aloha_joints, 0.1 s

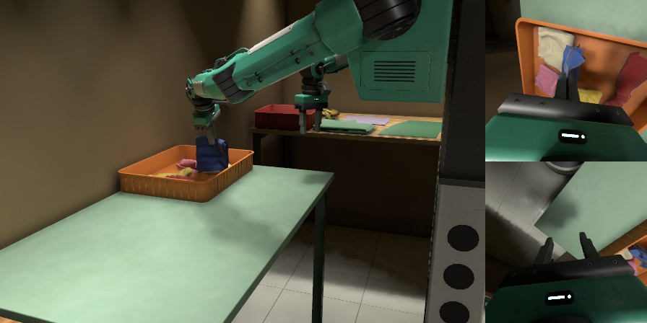R joints 34 84 -63 133 -114 72 87, 348 -382 178, 1 1 -100, 58 81 1, 54. L joints 64 -17 -73 36 70 -67 -132, 657 -245 146, 0 -37 -93, 0 93 -37, 3. Torso joints 788. Base. Camera -27 1189 489, 36 -90 -26, -93 -37 -1
[1.126, -0.304, -1.273, 0.634, 1.223, -1.174, -2.300, 0.02, 0.595, 1.466, -1.102, 2.328, -1.998, 1.263, 1.523, 0.49, 0.788, 0.000, 0.000, 0.000]

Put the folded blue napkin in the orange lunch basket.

[1.104, -0.289, -1.251, 0.648, 1.234, -1.135, -2.324, 0.03, 0.595, 1.465, -1.102, 2.328, -1.998, 1.264, 1.524, 0.49, 0.788, 0.000, 0.000, 0.000]
